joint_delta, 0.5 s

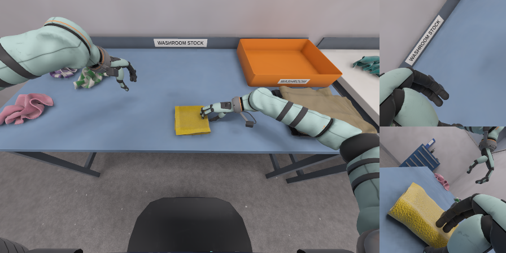R joints 58 57 -55 96 140 -48 -57, 503 -78 824, 3 47 -88, 6 88 47, 32, tips 13 19 104, 18 62 105, 4 64 105. L joints 84 78 -61 113 93 -76 67, 561 220 962, 0 0 -100, -97 26 0, 37, tips 13 -14 104, 18 -64 105, 3 -64 105. Torso joints 174. Base. Head 0 46. Camera 184 0 1274, 52 0 -85, 0 -100 0

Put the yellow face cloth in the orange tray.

R508482492495482514510506t500495501i500502501m500500501 L500500500500500500500501t500500500i500500500m500500500 B500500500
